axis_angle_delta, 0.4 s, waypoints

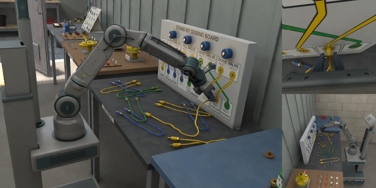R 696 -251 106, 65 -3 -76, -6 -100 -1, 25. Base. Camera -189 -1175 604, 44 82 -37, 89 -46 4

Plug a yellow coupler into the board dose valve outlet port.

position: -6.1 1.1 3.2; rotation: 0.01 0.02 1.00 14.9
base: 0.0 0.0 0.0
